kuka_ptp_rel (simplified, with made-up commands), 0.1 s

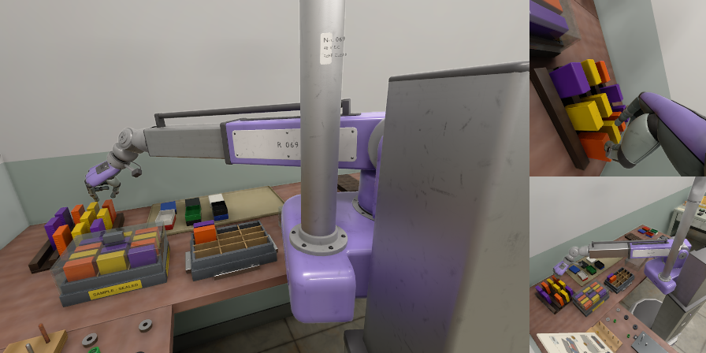R joints -64 88 244 27 -48 -82, 374 794 136, 40 29 -87, -57 82 1, 14, tips 15 25 122, 15 71 123, 6 36 87, -9 32 79, -18 32 70. Torso joints 697. Base. Camera -385 244 441, 95 2 -33, 0 -100 -5

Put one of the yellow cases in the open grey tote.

PTP_REL {A1 -0.64, A2 -0.12, A3 15.7, A4 -3.20, A5 1.09, A6 4.72}
GRIP(13.9)
